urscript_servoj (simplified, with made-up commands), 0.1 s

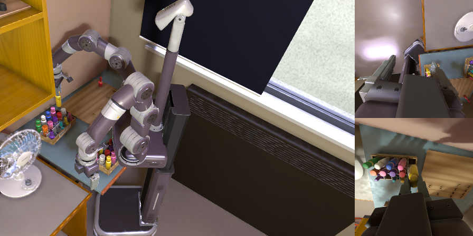R joints 19 32 28 81 -1 40 -5, 475 -334 218, 0 -1 -100, -24 -97 1, 21. L joints 37 -10 17 130 0 42 -2, 252 333 355, 1 0 -100, 59 -81 0, 94. Torso joints 840. Base. Camera 191 1021 1426, -24 -69 -69, -97 12 21
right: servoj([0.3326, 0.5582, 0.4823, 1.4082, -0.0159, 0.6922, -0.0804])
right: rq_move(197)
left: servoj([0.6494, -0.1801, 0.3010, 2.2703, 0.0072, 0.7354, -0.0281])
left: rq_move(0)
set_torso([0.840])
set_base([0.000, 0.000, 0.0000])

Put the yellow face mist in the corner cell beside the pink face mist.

right: servoj([0.3194, 0.6252, 0.5059, 1.3766, -0.0102, 0.6226, -0.0449])
right: rq_move(215)
left: servoj([0.6520, -0.1814, 0.3009, 2.2717, 0.0081, 0.7357, -0.0311])
set_base([0.000, 0.000, 0.0001])
